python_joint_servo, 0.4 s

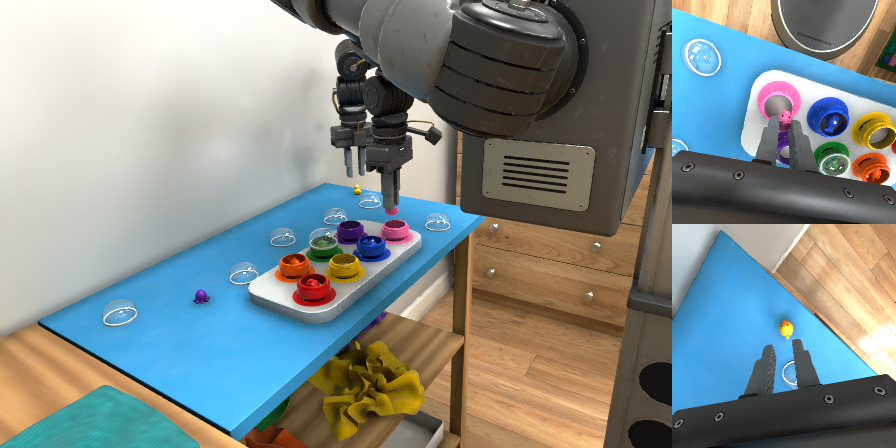R joints 96 29 -121 65 -66 17 -15, 629 -353 66, 0 1 -100, -61 -80 0, 22. L joints 109 -20 -115 96 -57 15 -151, 387 -109 106, -1 0 -100, -5 100 0, 14. Torso joints 703. Base. Camera -100 757 475, 54 -75 -39, -82 -57 -6
right.servo_j([1.681, 0.509, -2.114, 1.133, -1.158, 0.295, -0.262])
right.gripper.move(0.022)
left.servo_j([1.896, -0.355, -2.012, 1.668, -0.989, 0.257, -2.632])
left.gripper.move(0.014)
torso.move(0.703)
base.move(0.000, 0.000, 0.000)

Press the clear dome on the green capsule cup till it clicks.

right.servo_j([1.675, 0.503, -2.125, 1.084, -1.160, 0.315, -0.281])
left.servo_j([1.896, -0.386, -2.022, 1.637, -0.976, 0.270, -2.706])
left.gripper.move(0.000)
